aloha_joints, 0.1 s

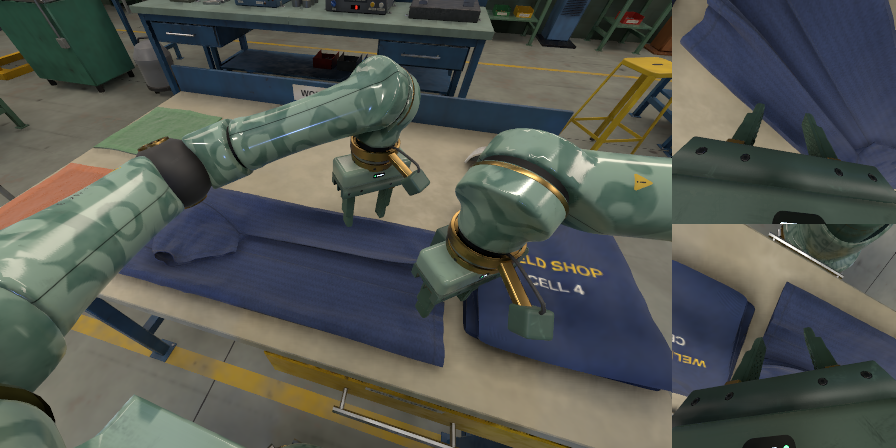R joints 108 26 -94 121 -120 104 22, 395 -62 915, 1 0 -100, -65 76 -1, 54. L joints 86 20 -66 94 129 -141 -18, 519 85 913, -1 2 -100, -65 76 2, 54. Torso joints 238. Base. Head 19 49. Camera 185 25 1269, 62 21 -75, 32 -95 0
[1.495, 0.355, -1.158, 1.635, 2.256, -2.457, -0.306, 0.49, 1.884, 0.445, -1.643, 2.117, -2.095, 1.819, 0.382, 0.49, 0.238, 0.000, 0.000, 0.000, 0.328, 0.849]

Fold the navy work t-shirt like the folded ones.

[1.506, 0.252, -1.150, 1.492, 2.181, -2.434, -0.496, 0.49, 1.859, 0.446, -1.622, 2.135, -2.107, 1.838, 0.523, 0.49, 0.238, 0.000, 0.000, 0.000, 0.329, 0.849]
